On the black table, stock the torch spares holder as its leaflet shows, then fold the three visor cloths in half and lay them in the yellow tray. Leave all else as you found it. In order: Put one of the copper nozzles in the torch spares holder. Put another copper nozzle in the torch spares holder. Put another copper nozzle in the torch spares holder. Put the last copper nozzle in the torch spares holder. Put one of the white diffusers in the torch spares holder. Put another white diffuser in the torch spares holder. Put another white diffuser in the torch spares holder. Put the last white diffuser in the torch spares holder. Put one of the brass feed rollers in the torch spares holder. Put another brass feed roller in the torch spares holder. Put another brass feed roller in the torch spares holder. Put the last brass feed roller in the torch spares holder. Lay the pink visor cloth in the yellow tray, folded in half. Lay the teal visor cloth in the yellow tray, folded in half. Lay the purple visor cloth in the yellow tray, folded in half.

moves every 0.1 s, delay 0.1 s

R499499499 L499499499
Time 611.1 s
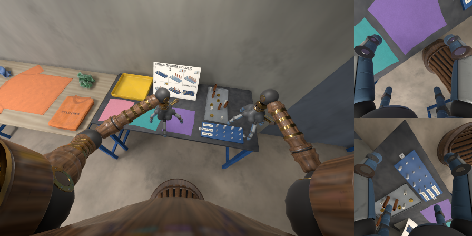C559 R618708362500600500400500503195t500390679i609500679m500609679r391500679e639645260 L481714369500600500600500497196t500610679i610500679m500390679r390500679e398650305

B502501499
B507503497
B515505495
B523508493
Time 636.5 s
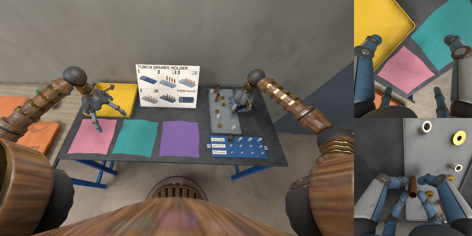C559 R605699388500600500431500572036t500472678i528500679m500528679r472500679e647619293 L394672358500600500600500497196t500610679i610500679m500390679r390500679e341610268

Rt500504501i495500500m500495500r506500500
Rt500504500i495500500m500495500r505500500
Rt500505500i495500500m500495500r505500500
Rt500505500i495500500m500495500r506500500
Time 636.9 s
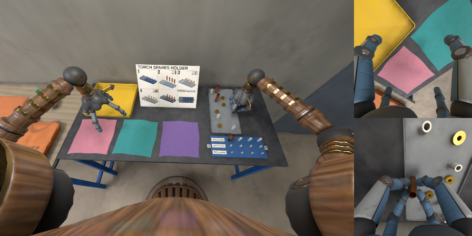C559 R605699388500600500431500572024t500478679i521500679m500522679r479500679e647618293 L394672358500600500600500497196t500610679i610500679m500390679r390500679e341610268

Rt500505500i495500500m500495500r506500500
Rt500499500i499500500m500498500r501500500
Rt500506496i491500494m500492495r509500494
Rt500512493i483500490m500484490r517500489
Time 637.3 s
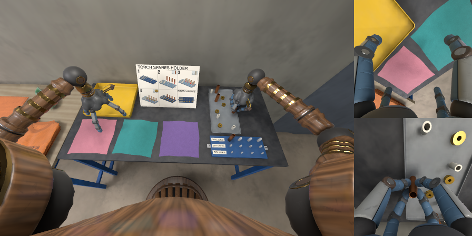C559 R605699388500600500431500572021t500479679i520500679m500519679r481500680e647618293 L394672358500600500600500497196t500610679i610500679m500390679r390500679e341610268

Rt500516491i477500486m500479487r523500486
hold
hold
R501499499
R501498499
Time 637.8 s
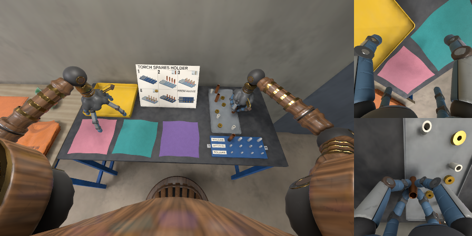C559 R605699388500600500431500572018t500481678i519500678m500518678r482500678e647619293 L394672358500600500600500497196t500610679i610500679m500390679r390500679e341610268

R500490499
R500480499
R500475499
R500473498
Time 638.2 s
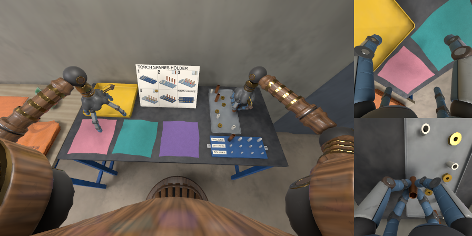C559 R605694388500600500431500572018t500481678i519500678m500518678r482500678e647617293 L394672358500600500600500497196t500610679i610500679m500390679r390500679e341610268

R500472493
R500474486e508489496
R499482477e510493488
R498489469
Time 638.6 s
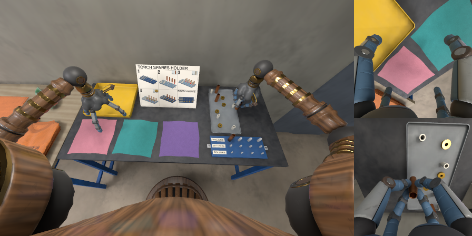C559 R605683384500600501431500572018t500481678i519500678m500518678r482500678e651613291 L395673358500600500600500497196t500610679i610500679m500390679r390500679e341610268

R499495464
R499498463
R498500463
R498500463e507504475
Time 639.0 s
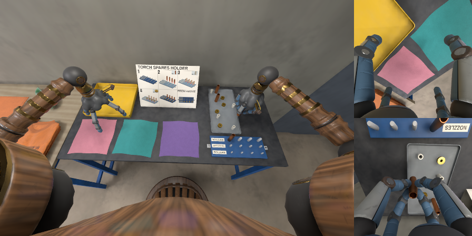C559 R604681370500600501431499573018t500481678i519500678m500518678r482500678e655615280 L394672358500600500600500497196t500610679i610500679m500390679r390500679e341610268

R498500462e507502475
R498499463
R498499464
R498500464i478498487
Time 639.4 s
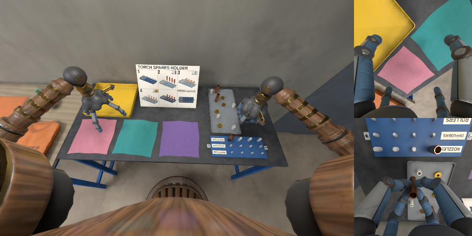C559 R603681354500600501431499572018t500481678i519500678m500518678r482500678e659617267 L394672358500600500600500497196t500610679i610500679m500390679r390500679e341610269

R498500466
R498501468
R498503470
R499506474
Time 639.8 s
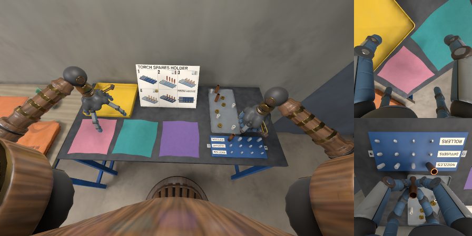C559 R602682338500600501431499572018t500481678i519500678m500518678r482500678e660619251 L394672358500600500600500497196t500610679i610500679m500390679r390500679e341610269

R499511482
R499515490
R500510495
hold
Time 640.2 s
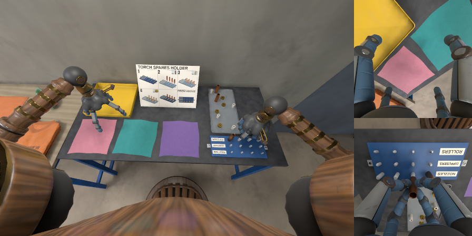C559 R602687333500600500431500573018t500481678i519500678m500518678r482500678e659621246 L394672358500600500600500497196t500610679i610500679m500390679r390500679e341610269

hold
hold
R500500499
R500502498
R500505498
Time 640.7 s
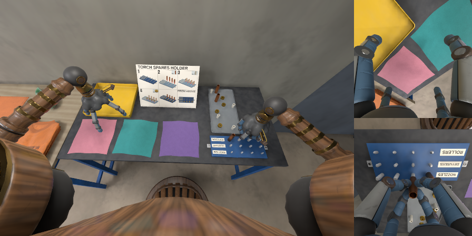C559 R602687333500600500431500572018t500481678i519500678m500518678r482500678e660621246 L394672358500600500600500497196t500610679i610500679m500390679r390500679e341610269

R500506499
R500507499
R500508499
R500509499
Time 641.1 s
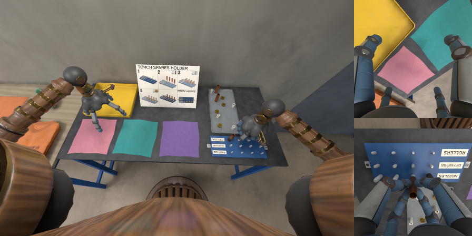C559 R602691332500600500431500572018t500481678i519500678m500518678r482500678e659622245 L394672358500600500600500497196t500610679i610500679m500390679r390500679e341610269

R500509499
R500509498i478499487r521499488
R500509498
R501508499
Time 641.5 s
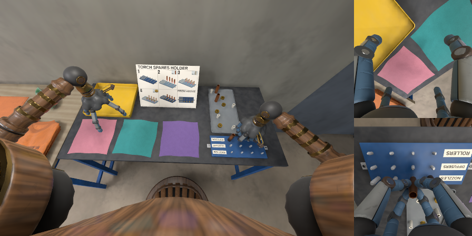C559 R602695332500600500431500572018t500481678i519500678m500518678r482500678e658623244 L394672358500600500600500497196t500610679i610500679m500390679r390500679e341610269

R501506499
hold
R500500498
hold
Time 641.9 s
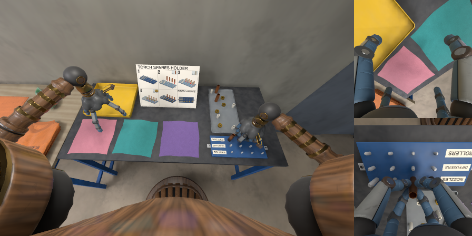C559 R602697332500600500431500572018t500481678i519500678m500518678r482500678e658624244 L394672358500600500600500497196t500610679i610500679m500390679r390500679e341610269

hold
Rt500508496i489499494m500490495r511500494
Rt500501500i499500500m500499500r501500500
Rt500499500i501500500m500501500r499500500
R500501499t500498500i502500500m500501500r499500500
R500501499t500498499i502500499m500501499r498500499
Rt500497499i503500499m500502499r498500499
Rt500492500i508500500m500509500r490500500
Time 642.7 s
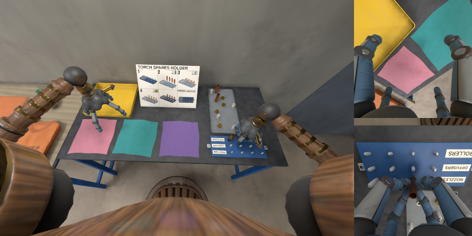C559 R602697332500600500431500572023t500478679i521500679m500521679r480500679e658624244 L394672358500600500600500497196t500610679i610500679m500390679r390500679e341610269

Rm500510500
Ri506500501m500507501
Rr497500500
hold
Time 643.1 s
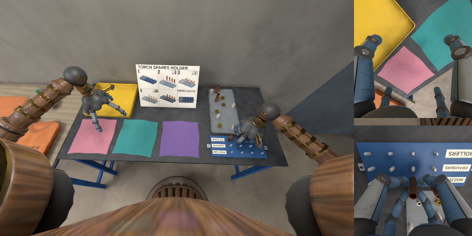C559 R602697332500600500431500572039t500471678i528500679m500530678r471500679e657624244 L394672358500600500600500497196t500610679i610500679m500390679r390500679e341610269

hold
R500491499m500499500
R500481499
R500476499
R500476500e506489509
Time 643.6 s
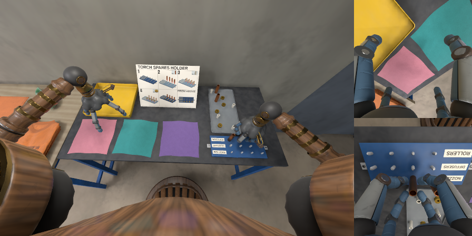C559 R602693332500600500431500572040t500470679i529500679m500530679r470500679e658623244 L394672358500600500600500497196t500610679i610500679m500390679r390500679e341610269

R497479508
R495484517
R493491524
R492496528
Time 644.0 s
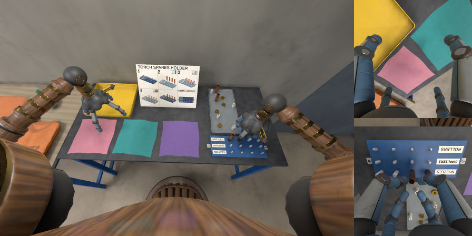C559 R600684336500600500431500572039t500470679i529500679m500530679r470500679e660620251 L394672359500600500600500497196t500610679i610500679m500390679r390500679e341610269

R491498530
R490499531
R490499532
R490499533
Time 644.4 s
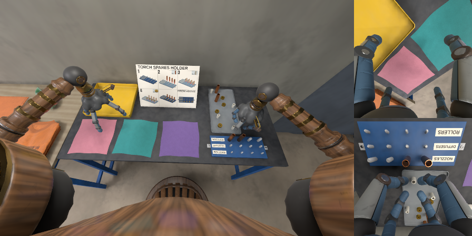C559 R596683349500600500431500572039t500470679i529500679m500530679r470500679e657620265 L394672358500600500600500497196t500610679i610500679m500390679r390500679e341610269

R490499533
R489500534
R489500534e488495535
R489499534e487493535
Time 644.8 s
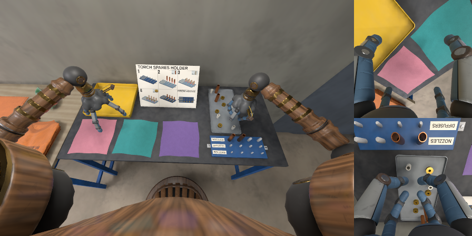C559 R592683365500600499431500572039t500470679i529500679m500530679r470500679e652620280 L394672358500600500600500497196t500610679i610500679m500390679r390500679e341610269

R490498535e486494533
R490499534e484496532
R490499534e483495532
R490499534e483493531
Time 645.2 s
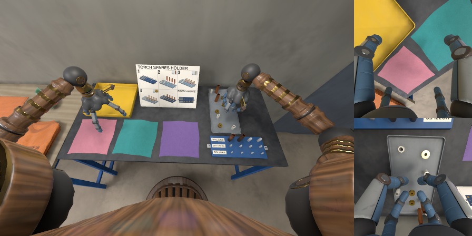C559 R587683380500600499431501573039t500470679i529500679m500530679r470500679e646617295 L395672358500600500600500497196t500610679i610500679m500390679r390500679e341610268

R490499534e482493530
R490500533e481493529
R491499532
R491499531
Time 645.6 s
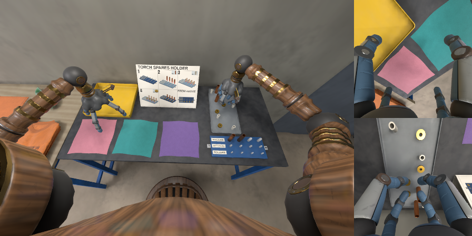C559 R582684395500600499431501572039t500470679i529500679m500530679r470500679e638614308 L395673358500600500600500497196t500610679i610500679m500390679r390500679e341610268

R492501530
R492504528
R494510523
R496517517
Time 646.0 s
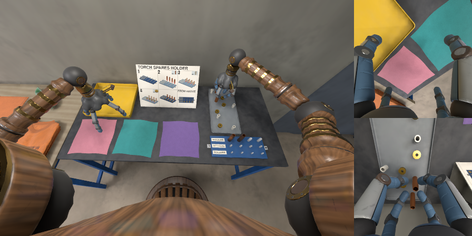C559 R578684409500600499431501573039t500470679i529500679m500530679r470500679e630612318 L395673358500600500600500497196t500610679i610500679m500390679r390500679e342610268

R498522508e488504508
R500523501
R502523498
R502520498
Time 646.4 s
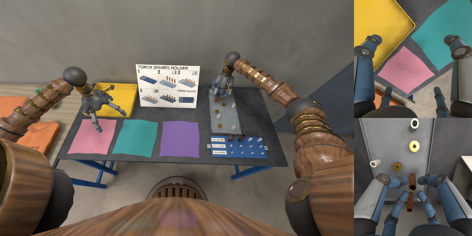C559 R577693414500600500431500572039t500470679i529500679m500530679r470500679e624613321 L395673358500600500600500497196t500610679i610500679m500390679r390500679e342610268

R501511499
hold
hold
hold
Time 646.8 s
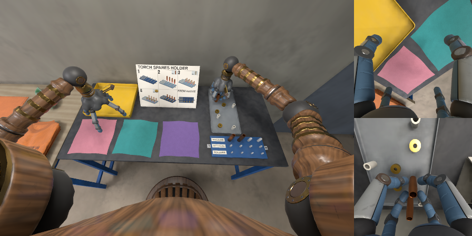C559 R577699414500600500431500572039t500470679i529500679m500530679r470500679e623616321 L395672358500600500600500497196t500610679i610500679m500390679r390500679e342610268

Rt500504500i495500500m500495500r505500500
hold
Rt500504500i495500500m500495500
Rt500504500i494500500m500495500r505500500
Rt500504500i495500500m500495500r505500500
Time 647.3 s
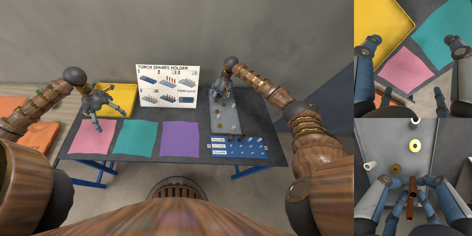C559 R577699414500600500431500572031t500474679i525500679m500525679r474500679e623616321 L395672358500600500600500497196t500610679i610500679m500390679r390500679e342610268

Rt500504500i494500500m500495500r505500500
Rt500504501i494500500m500494500r505500500
Rt500504501i497500500m500494500r505500500
R501500499t500501499i497500498m500498499r502500499
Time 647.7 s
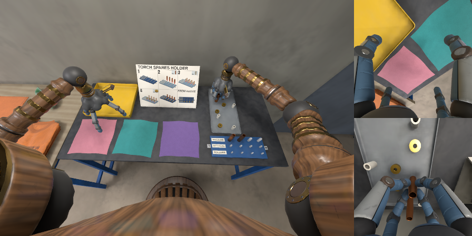C559 R577699414500600500431500572021t500479679i520500680m500520680r479500679e623616321 L395672358500600500600500497196t500610679i610500679m500390679r390500679e342610268

Rt500506496i489500494m500490494r509500495
Rt500511493i480500489m500482489r517500490
Ri482500490m500484491r515500491
Ri483499491
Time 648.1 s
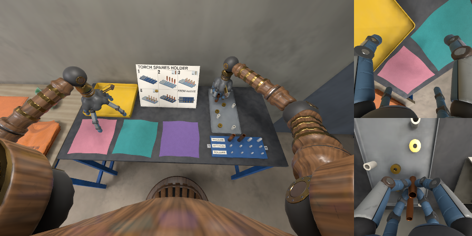C559 R577699414500600500431500572018t500480678i518501679m500518679r481500679e623616321 L395672358500600500600500497196t500610679i610500679m500390679r390500679e342610268

hold
hold
R500490499
R500481499
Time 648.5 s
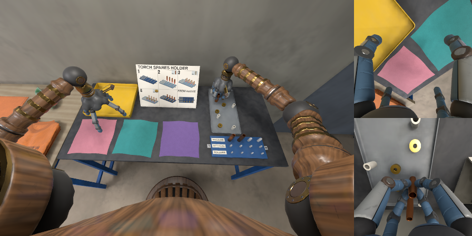C559 R577698414500600500431500572018t500480678i518500679m500518679r481500678e623616321 L395672358500600500600500497196t500610679i610500679m500390679r390500679e342610268

R501475499i482499490m500484491r515501492
R501474498
R503473495t500512493i480499488m500482489r518501490e506487503
R505475490t500513492i478499487m500480488r520501489
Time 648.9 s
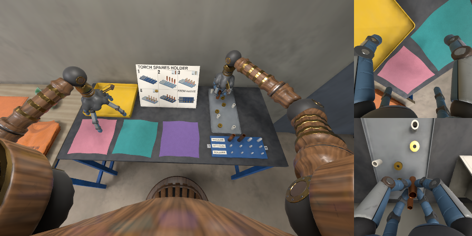C559 R577688414500600501431500572018t500480678i518500679m500518679r481500678e625613321 L395672358500600500600500497196t500610679i610500679m500390679r390500679e342610268

R509481483t500514492i477499486m500479487r521501488
R512487476
R515493471
R516497469e519504478
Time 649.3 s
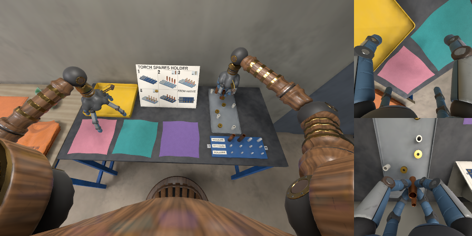C559 R582681404500600501431499572017t500481678i518501679m500518678r481500678e635612313 L395673358500600500600500497196t500610679i610500679m500390679r390500679e342610268

R516499468e518504478
R516500467e517505476
R516500466e516506475
R516499466e516505474
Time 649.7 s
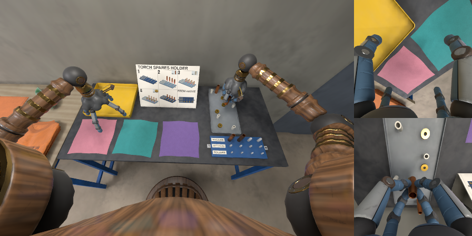C559 R587681392500600501431499572017t500481678i518501679m500518678r481500678e642613304 L394673358500600500600500497196t500610679i610500679m500390679r390500679e341610268

R516500466i478498486m500480488r520502488
R517499466
R517499465
R516500465
